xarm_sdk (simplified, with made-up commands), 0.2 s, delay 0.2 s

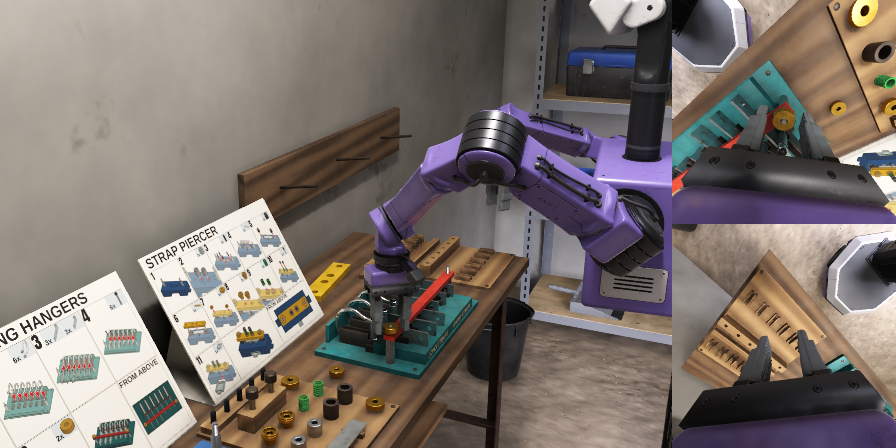R 365 -376 175, 5 -3 -100, -76 65 -6, 38. L 475 200 86, 0 1 -100, 80 60 1, 46. Base. Camera 90 1511 759, 34 -89 -32, -94 -35 -2
right.set_servo_cartesian([365.5, -376.4, 174.9, -176.7, 0.4, -130.8])
right.set_gripper_position(344)
left.set_servo_cartesian([475.3, 200.4, 86.4, 179.6, -0.1, 126.5])
left.set_gripper_position(414)
base.move(0.0, 0.0, 0.0)

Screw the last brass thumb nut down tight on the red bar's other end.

right.set_servo_cartesian([365.3, -378.3, 175.0, -176.6, 0.0, -130.8])
left.set_servo_cartesian([496.9, 216.9, 124.6, 179.5, 0.0, 139.7])
